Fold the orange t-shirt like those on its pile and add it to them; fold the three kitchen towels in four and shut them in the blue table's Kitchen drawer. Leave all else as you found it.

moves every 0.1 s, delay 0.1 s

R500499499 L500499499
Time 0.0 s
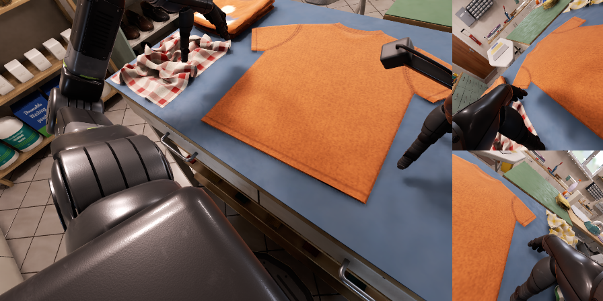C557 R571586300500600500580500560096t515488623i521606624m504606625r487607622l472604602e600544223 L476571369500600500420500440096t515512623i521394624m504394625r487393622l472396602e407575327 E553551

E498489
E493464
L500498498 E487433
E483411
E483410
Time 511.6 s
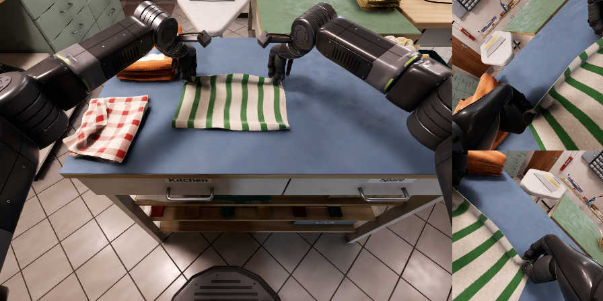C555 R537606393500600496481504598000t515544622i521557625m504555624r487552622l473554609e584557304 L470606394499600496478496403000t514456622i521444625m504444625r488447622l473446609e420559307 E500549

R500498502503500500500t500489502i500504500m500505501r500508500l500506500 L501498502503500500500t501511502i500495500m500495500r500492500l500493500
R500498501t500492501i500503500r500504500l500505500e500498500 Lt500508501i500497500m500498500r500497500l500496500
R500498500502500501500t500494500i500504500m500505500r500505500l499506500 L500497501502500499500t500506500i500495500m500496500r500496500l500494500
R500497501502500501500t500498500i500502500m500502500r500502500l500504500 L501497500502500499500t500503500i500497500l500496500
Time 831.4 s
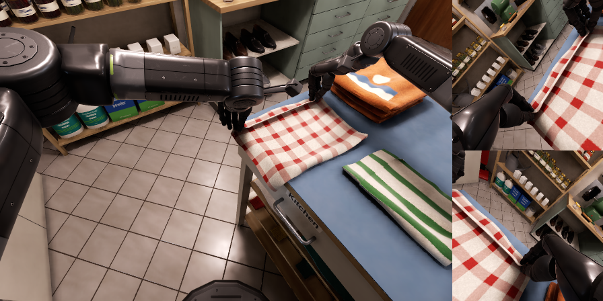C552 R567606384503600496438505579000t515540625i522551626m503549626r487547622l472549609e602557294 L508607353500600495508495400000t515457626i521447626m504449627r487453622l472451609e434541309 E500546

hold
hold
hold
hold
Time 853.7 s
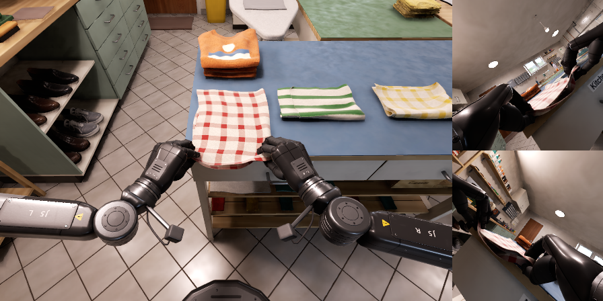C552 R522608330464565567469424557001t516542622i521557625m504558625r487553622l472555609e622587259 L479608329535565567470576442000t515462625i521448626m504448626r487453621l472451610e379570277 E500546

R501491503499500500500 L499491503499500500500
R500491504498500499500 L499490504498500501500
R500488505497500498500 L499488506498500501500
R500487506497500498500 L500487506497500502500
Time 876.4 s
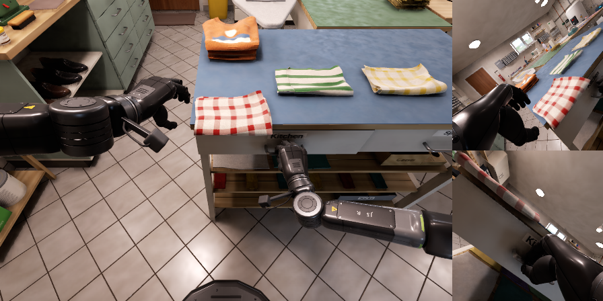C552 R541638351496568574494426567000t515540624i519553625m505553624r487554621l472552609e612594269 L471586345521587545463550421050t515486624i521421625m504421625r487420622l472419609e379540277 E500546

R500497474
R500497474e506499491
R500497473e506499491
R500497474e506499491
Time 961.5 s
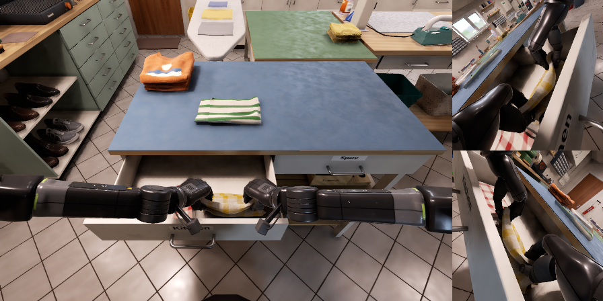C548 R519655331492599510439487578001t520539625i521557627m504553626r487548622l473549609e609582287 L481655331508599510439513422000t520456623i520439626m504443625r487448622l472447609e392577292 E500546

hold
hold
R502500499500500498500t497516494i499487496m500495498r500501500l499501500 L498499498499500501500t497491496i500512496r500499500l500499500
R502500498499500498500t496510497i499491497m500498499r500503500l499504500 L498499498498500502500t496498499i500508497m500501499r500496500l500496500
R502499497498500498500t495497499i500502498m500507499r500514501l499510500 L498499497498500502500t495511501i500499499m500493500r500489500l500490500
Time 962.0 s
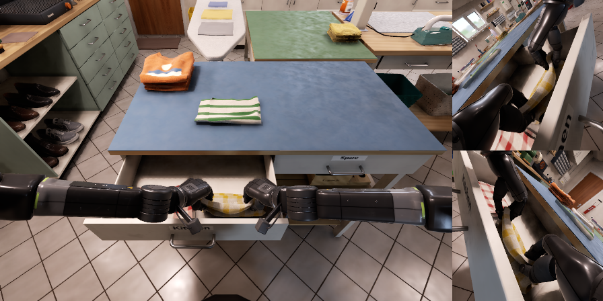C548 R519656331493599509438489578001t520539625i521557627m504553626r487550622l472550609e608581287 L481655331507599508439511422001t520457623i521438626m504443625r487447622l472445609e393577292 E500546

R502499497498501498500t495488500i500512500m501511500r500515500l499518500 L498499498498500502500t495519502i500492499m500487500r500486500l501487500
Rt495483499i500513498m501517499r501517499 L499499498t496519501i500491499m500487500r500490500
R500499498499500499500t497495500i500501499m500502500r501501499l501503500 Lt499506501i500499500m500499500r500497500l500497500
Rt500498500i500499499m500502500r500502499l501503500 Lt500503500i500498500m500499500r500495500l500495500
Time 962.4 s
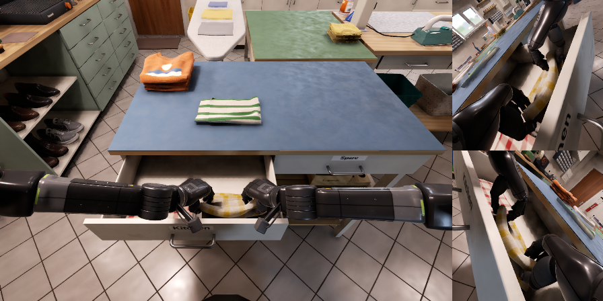C548 R519656330495600507439491579026t514526624i521568625m504567625r488566622l472566609e608580288 L481656330505600507439509422029t514475624i521432625m504431625r487435622l473433609e393575293 E500546

R500497500499500499500t501497500i500503500m500504500r500505500l501507500 L500498499499500501500t500503500i500496500m500496500r500493500l500492500
R499494499498500498500t501493500i500508500m500508500r500509500l500509500 L500494498498500502500r500493500l500492500
R499490498498500498500t500494500l500507500 L501489497498500502500
R500486496498500498500 L501485496498500501500
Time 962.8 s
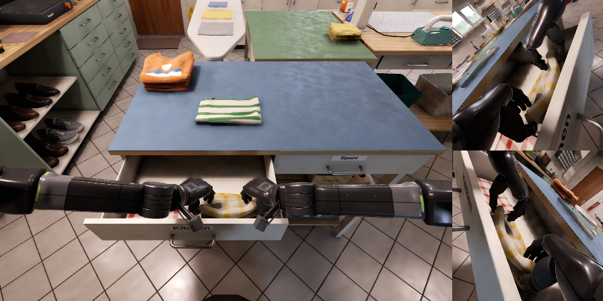C548 R519654330497600505439494579035t515522624i521572625m504572625r488572622l473573610e607579289 L481654330503600505439506421035t514478624i521428625m504428625r487428622l473426609e393573294 E500546

R500482495498500499500e501485504 L500483496498500501500
R500480495 L500480496
R500478497 L500478497
R500475499501500501500 L500475499501500499500e495484500
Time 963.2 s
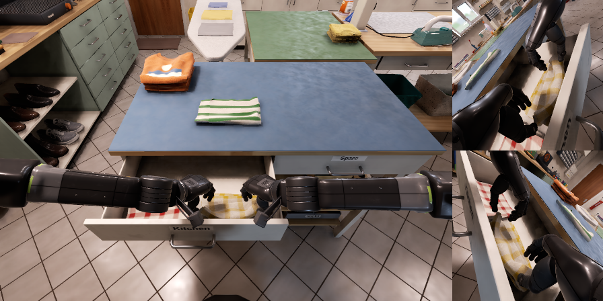C548 R520647329498600503439496579036t515521624i521573625m504572625r488573622l473575610e608574290 L481647329503600503438504421036t514478624i521428625m504427625r487427622l473425609e393569295 E500546

R500470502503500502500 L499470502503500498500e493483498
R500467506506500504500 L500467505506500496500e490485495
R501467508507500505500 L499466508507500495500
R500477505505500504500 L500477506
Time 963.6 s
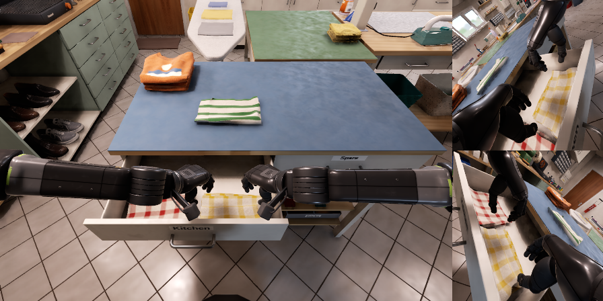C548 R519635331493599509439488578036t515521624i521573625m504572625r488573622l473575610e612569288 L481635331507599509439512422036t514478624i521428625m504427625r487427622l473425609e389563293 E500546

L500489502
R500498499
hold
hold
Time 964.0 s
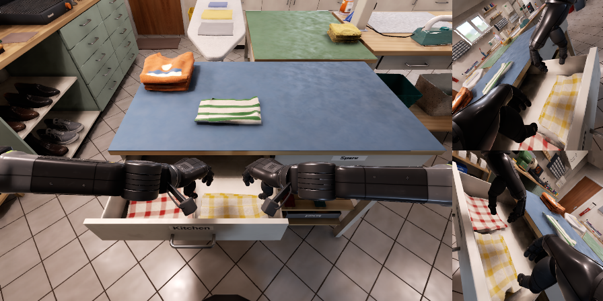C548 R520633331492599511439486578036t515521624i521573625m504572625r488573622l473575610e613568287 L481633332508599511439513422036t514478624i521428625m504427625r487427622l473425609e388562293 E500546

hold
hold
R499499499 L499500498
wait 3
R500512501499500499500t500502500i500498500m500498500r500498500l500498500 L504511502t501499500i500502500m500502500r500502500l500502500
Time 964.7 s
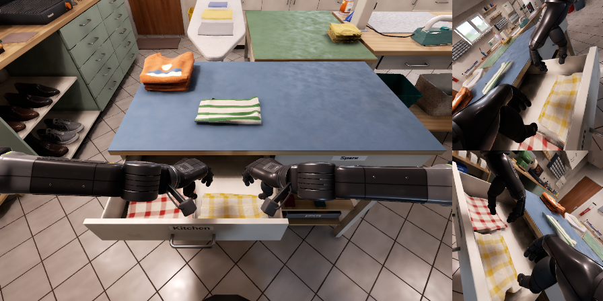C548 R519633332492599511439486578036t515521624i521573625m504572625r488573622l473575610e613568288 L481633331508599511439513422036t514478624i521428625m504427625r487427622l473425609e388562292 E500546

R500525503498500498500t500504500i500499500m500499500r500496500l500496500 L508524504499500501500t501496500i500501500m500501500r500504500l500504500
R499532504497500498500t501510498i500496499m500498499e490512506 L511532505497500502500t501490499i500503500m500502500
R499530505498500498500t500504500i500497500m500496500r500496500e490510506 L510530505497500502500t500496500i500503500m500504500r500504500l500504500
R500526504498500498500t500502500i500496500m500496500l500497500 L507526504497500502500i500504500
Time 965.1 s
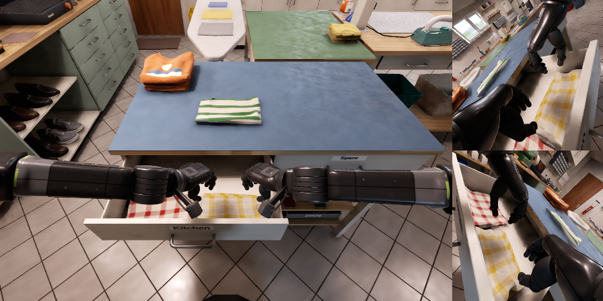C548 R519642333494599508439490579028t515527624i521570625m504570625r488569622l473571610e609573290 L484642333506599508439510422028t515472624i521430625m504429625r487431622l473429609e394568296 E500546

R500524503498500498500i500498501m500496501r500498500 L504524502498500502500t500502500i500501500m500501500r500502500l500502500
R500520501498500499500i500501500m499500500 L502520501499500502500t500496499i500501500m501500500
R500518500499500499500t500506499i500498500m500499500r500499500 L501518500499500501500t500499500i500501500m500502500r500501500l500501500
R500516500499500499500t499500500i500499500 L500516501t500499500i500501500m500501500
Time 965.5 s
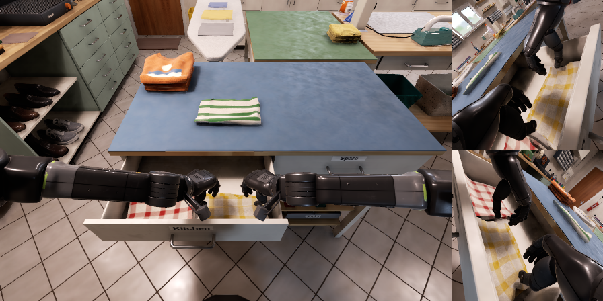C548 R519652334496600505439493579025t515527624i521568625m504567625r488567622l473569610e607577291 L485652334504600505438507422024t515471624i521432625m504432625r487433622l472431609e398573297 E500546

R499515500t500504499i500496499m500497499l500499500 L501516500t500495499i500503500m500502500r500501500l500501500e506508502
R499514500t500498501i500499500m500499500 L501515500500500501500t500501500i500499500m500499500e506507502
R500513500t500501500r500499500 L500513500499500501500t500496500i500502500m500501500l500501500e505506502
R500512500499500499500t501506499i500498500m500499500r500495500l500495500 L499511500t500503501m500502500e503506500
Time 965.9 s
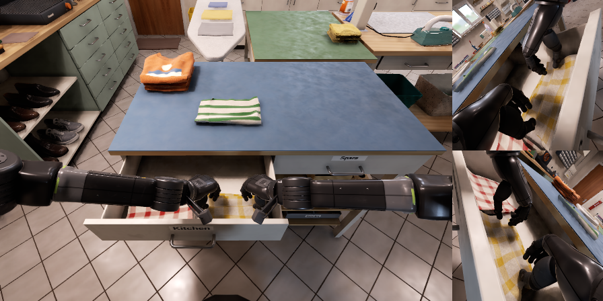C548 R519658334497600504439495579021t515530624i521565625m504565625r488566622l473568610e605580291 L486658334503600504438505421021t515469623i521434625m504433625r487434622l472432609e400576298 E500546

R500510500t500499500i500501500m501500500r500498500l500498500 L499510499t500499500m500501500r500504500l500504500
R499507500t500503500i500499500m500499500r500496500l500496500 L500508499499500501500t500502500m500501500r500501500l500501500
R500506499t499496501r500502500l500502500 L500506500t500497500r500504500l500504500
R501504499t499500500r500498500l500498500 Lt500493498i500503499m500502499
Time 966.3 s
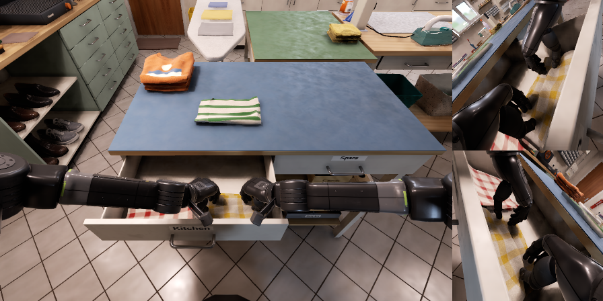C548 R519662335498600503439496579017t515533624i521565625m504565625r488562622l473564610e604582291 L485662334502600503438504421020t515470624i521435625m504434625r487436622l472434609e401577298 E500546

Rt500497501r500503500l500502500 Lt501491498
Rt500497501r500502500 Lt500494499r500502500
Rt500496501 Lt500499500i500501500r500501500l500501500
Lm500500501
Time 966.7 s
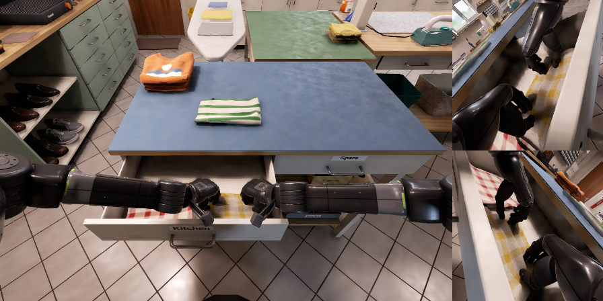C548 R519663334498600503439496579020t515529624i521564625m504564625r488565622l473566610e604582291 L485662335502600503438503421010t516462623i521438624m504436625r487440622l472438609e401577298 E500546

L500499499t500503501i500500501r500501500l500501500
Rt500498500 L500500499t500504501i500499501l500501500
R500501499 L500501499r500501500l500501500
R500501500 L500501500m500501500r500501500l500502500
R499501501 L500500501l500501500
R499499504 L500499504t500502501
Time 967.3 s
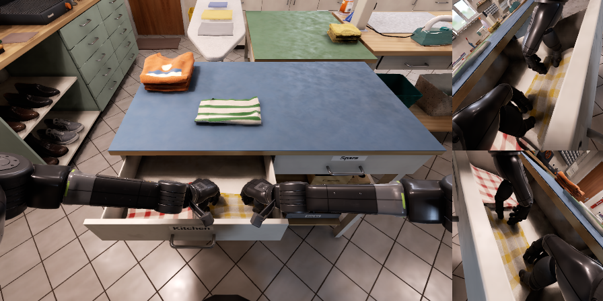C548 R519663335498600503439496579020t515529624i521564625m504564625r488565622l473566610e603582291 L485663335502600503438503421013t516465623i521438625m504437625r487441622l472440609e401578298 E500546

R500499506 L500499506
R500499509 L500499508
R500500509 L500500509t499500500r500501500
R500500510t499500500 L500499510l500501500
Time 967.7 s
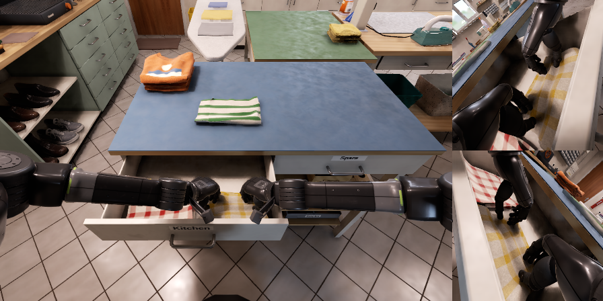C548 R519663338498600503439496579021t515528624i521564625m504564625r488565622l473566610e602581293 L485663337502600503438503421014t516467624i521438625m504437625r487441622l472440609e402577299 E500546

R500500509t500503500m500499500r500495500l500496500 L499499510
R500499510t500508498i500497499m500498499l500495500 L499499509
R500499508t500508498r500495500 L500499508
R500499506t500505499 L500499506
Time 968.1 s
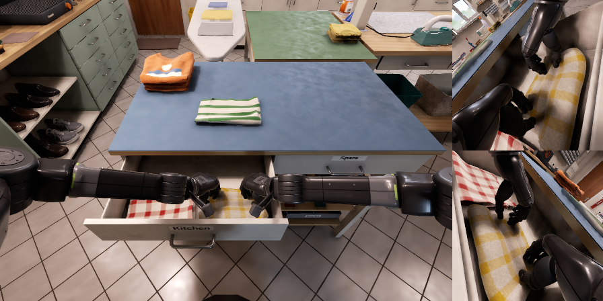C548 R519663341498600503439496579015t516532624i521563625m504563625r488561622l473562610e601581294 L485663341502600502438503421014t516467624i521438625m504437625r487442622l472441609e404576300 E500546

R500499502t500501500
hold
Rt500499501i500501501m500500501
Rt499498501r500499500l500499500
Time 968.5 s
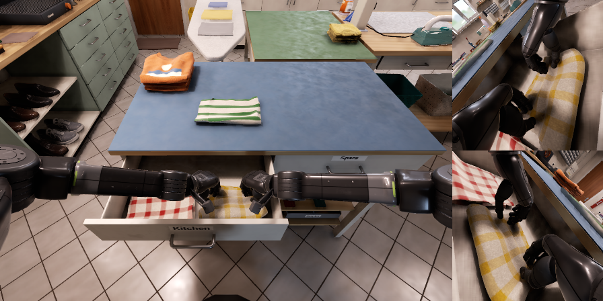C548 R519663343498600503439496579014t516534624i521563625m504563625r488559622l473561610e600580294 L485663342502600503438503421014t515467624i521438625m504437625r487442622l472441609e404576301 E500546

hold
Rt499497500i500501500m500501500r500501500l499501500 L499500499t500502500i500499500m500499500r500498500l500497500
R501499498t499496500i500502500m500502500r500505500l499505500 L499499498t500503500i500498500r500495500l500494500
R502499497t499491500i500506500m500506500r500509500l500510500 L498499497t500509500i500494500m500494500r500489500l500489500
R502499496t500495500i500503500m500503500r500506500l500506500 L498499497t499505500i500498500m500498500r500493500l500494500
R502499496t500490501i500507500m500507500r500509500l500509499e501496501 L498500496t499511500i500493500m500493500r500491500l500492500
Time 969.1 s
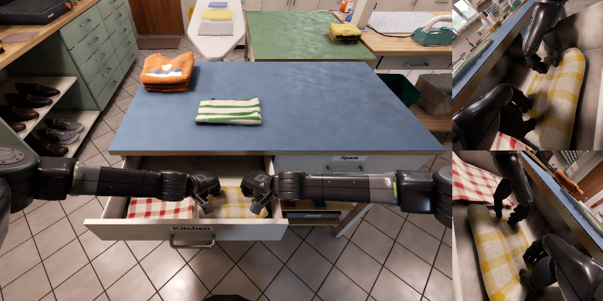C548 R520663342498600503439496579024t515528624i521567625m504567625r488566622l473569610e601580293 L485663342502600503438503421023t515472624i521433625m504433625r487433622l472431609e403576300 E500546

R502500496t500493501i500502500m500502500r500504500l500503500e500496502 L498499496t499507501i500498500m500498500r500497500l500497500
Rt499488501i500506500m500507500r500507500l500507500e501497501 L498499497t500512500i500493500m500493500r500493500l500493500
R502500497t499492500i500502500m500502500r500502500l500502500 L498499498t500507500i500497500m500497500r500498500l500497500
R502499497t499487500i500506500m500506500r500506500l500506500 L498500497t500510500i500493500m500493500r500494500l500493500
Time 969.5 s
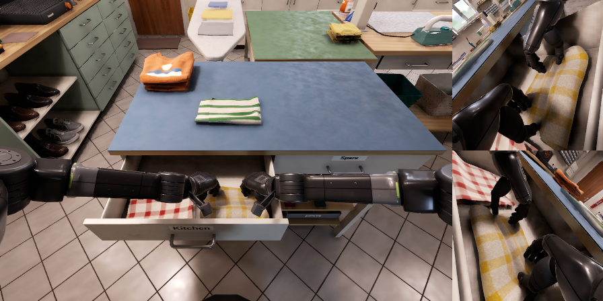C548 R520663341498600503439496579037t515520624i521572625m504573625r488573622l472575609e602579294 L484663341502600503438503421039t515482624i521428625m504428625r487427622l472425609e403576299 E500546

R503500497t499491500i500502500m500502500r500502500l500502500 L498499497t500502500i500497500m500497500r500497500l500497500
R502500497t500488500i500506500m500506500r500506500l500506500 L498499497t500503500i500494500m500494500r500494500l500494500
R502500497 L498499497t501500500m500495500
Lm500496500
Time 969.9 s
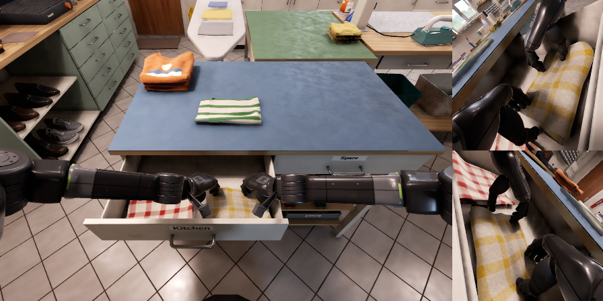C548 R521663340498600503439496579052t515511624i521578625m504578625r488578622l472581610e602579293 L483663340502600503438503421049t515486624i521422625m504421625r487422622l472419610e402576299 E500546

Lm500499500
Rt500498500 Lr500499500
Rt499500500r500499500l500499500
Rt500507500i500497500m500498500r500494500l500494500
Rt500512500i500495500m500497500
R500499499500500500500t501512500i500495500
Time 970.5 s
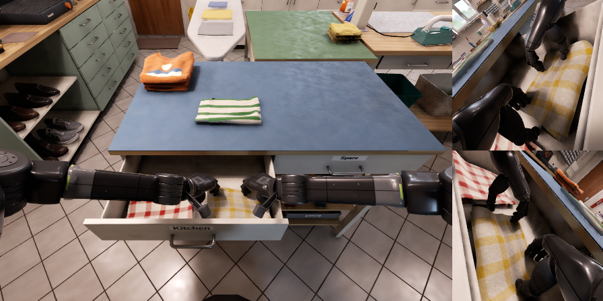C548 R521663340498600503439496579047t515514624i521576625m504578625r488575622l473577609e602579293 L483663340502600503438503421051t515486624i521421625m504420625r487420622l472418609e401576299 E500546

Ri500496500m500497500r500497500l500497500
Ri500497500m500497500r500496500l500496500
Rt500492500i500506500m500503500r500507500l500506500
Rt499490500l500508500
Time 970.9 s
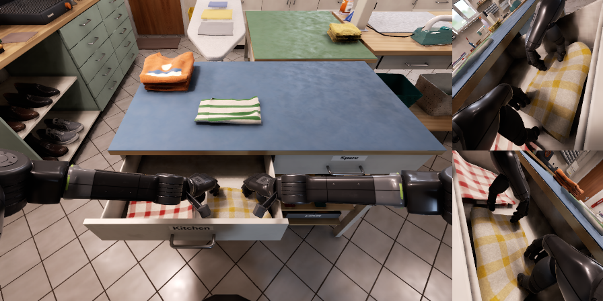C548 R521663340498600503439497579039t516521624i521573625m504575625r488573622l473575610e602579293 L483663340502600503438503421051t515486624i521421625m504420625r487420622l472418609e401576299 E500546

Rt499490500
Rt499493500
Rt500495500
hold
R500498499t500501500r500498500l500498500 L500498499t500498500r500502500l500502500
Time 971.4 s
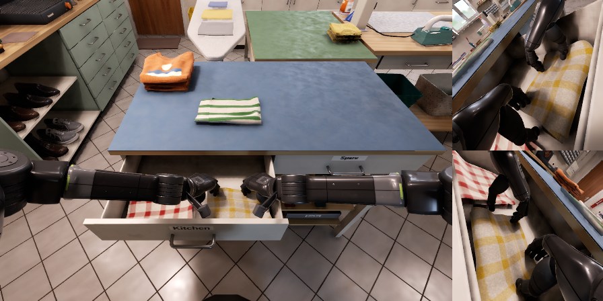C548 R521663340498600503439496579052t515512624i521579625m504579625r488580622l473582609e603579293 L483663340502600503438503421051t515486624i521421625m504420625r487420622l472418609e401576299 E500546

R500494499t500507500i500497500m500498500r500494500l500494500 L500493499t500499500i500501500m500501500r500501500l501500500
R500488499501500500500t500503500i500499500m500499500r500499500l500499500 L500487500501500499500m500500501r500502500l500501500e497491501
R500482500501500501500t500504500i500498500m500499500r500496500l500496500 L500482500t500495500i500503500m500501500r500505500l500505500
R500478500502500501500t500502500i500497500m500498500r500499500l500500499 L500479499502500499500t500497500i500503500m500503500r500503500l500502500
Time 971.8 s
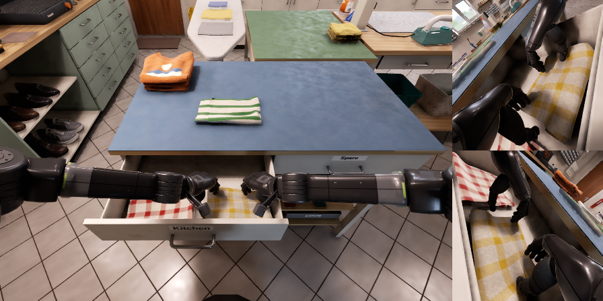C548 R521659340497600504439496579047t515516624i521578625m504578625r488577622l473578610e604577293 L483659340503600503439504421048t515484624i521422625m504421626r487423622l472421609e400574299 E500546

R500474500503500502500t500504500i500498500m500499500r500496500l500496500 L500474500503500498500i500501500m500502500r500504500l500504500
R500469500504500503500t501508499i500496499m500497499r500497500l500497500 L500469500504499497500t500493500i500504500m500503500l500503500
R500464502505501504500t500504500i500496500m500496500l500498500 L499464502504499497500t499497500i500504500m500505500r500502500
R501461502505501504500t500502500i500498500m500499500r500497500l500497500 L499461502505499496500t500498500i500502500m500502500r500503500l500503500e489482496
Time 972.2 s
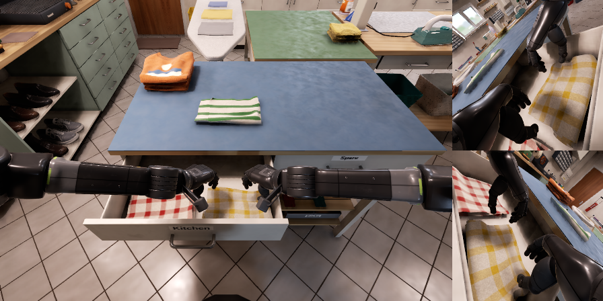C548 R521648340494599508439490579037t515522624i521574625m504575625r488573622l473574609e608573291 L483648340506599508439510421038t515478624i521426625m504425625r487427622l472425609e396569297 E500546

R501460503505501504500t500506499i500496500m500498500r500497500 L499461503505499496500t500493498i500505499m500504499r500504500l500503500e490481496
R501462504504501503500t500503500i500497500m500496500r500497500l500497500 L499462504505499496500t500496500i500505500m500504500r500504500l500504500
R500465506504501503500i500497500 L500465506504499497500i500504500m500505500
R500468508504501503500t500501501i500497501m500496501r500497500l500497500 L500468508504499497500t500499501i500503500m500504500r500503500l500503500
